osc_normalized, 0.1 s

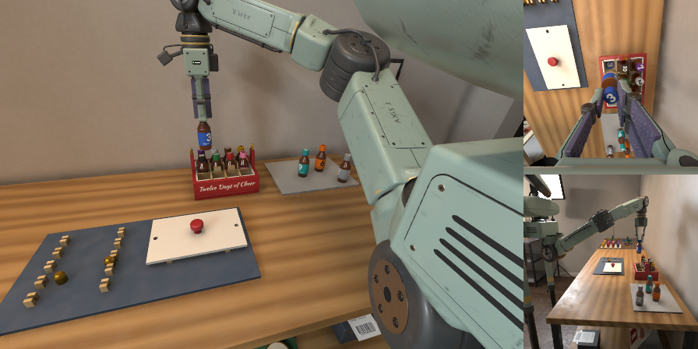R 758 206 246, 0 -1 -100, 100 -8 0, 20. Base. Camera 131 222 418, 83 -24 -50, -26 -97 3

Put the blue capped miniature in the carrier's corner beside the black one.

[-0.004, 0.018, -0.124, 0.000, 0.000, 0.000, 0.83, 0.000, 0.000, 0.000]
